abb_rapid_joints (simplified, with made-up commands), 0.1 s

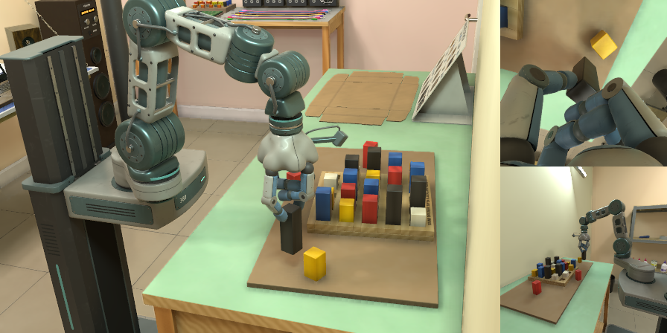R joints 47 -33 6 108 0 66 99, 505 -198 997, 0 0 -100, -37 -93 0, 28, tips 0 -24 158, -16 0 128, 0 22 158, 22 0 96. Torso joints 572. Base. Camera 803 -1114 1536, -34 84 -42, 94 35 -7
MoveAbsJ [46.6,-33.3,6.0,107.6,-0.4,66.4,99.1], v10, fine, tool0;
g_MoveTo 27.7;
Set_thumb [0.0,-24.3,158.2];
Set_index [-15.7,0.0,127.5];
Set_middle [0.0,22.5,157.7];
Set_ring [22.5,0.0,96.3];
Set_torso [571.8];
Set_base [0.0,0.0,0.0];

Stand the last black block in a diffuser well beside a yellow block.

MoveAbsJ [43.7,-35.6,2.3,105.3,-0.5,72.4,100.1], v300, fine, tool0;
g_MoveTo 13.0;
Set_thumb [0.0,-19.8,156.7];
Set_index [-19.0,0.0,124.9];
Set_middle [0.0,15.8,154.9];
Set_ring [23.4,0.0,98.6];
